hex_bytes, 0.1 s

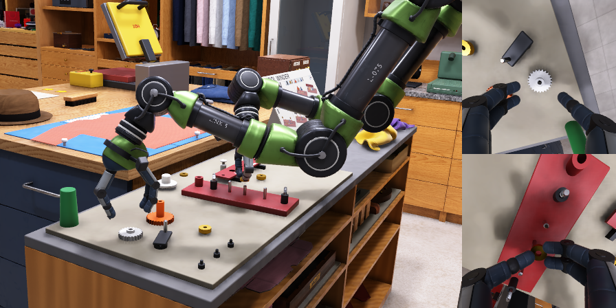R 53 413 1255, 1 100 0, -12 0 99, 11, tips 0 -14 129, 12 14 130, -12 14 131. L -193 405 1012, 5 100 3, -85 6 -52, 56, tips 0 37 146, 12 -36 146, -12 -36 146. Base. Camera 480, 1 27 96, 100 -5 0

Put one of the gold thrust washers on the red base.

800800800800800800FFF8008008008008008008008008008008008008008008008D1800800800800800800800800800800800800
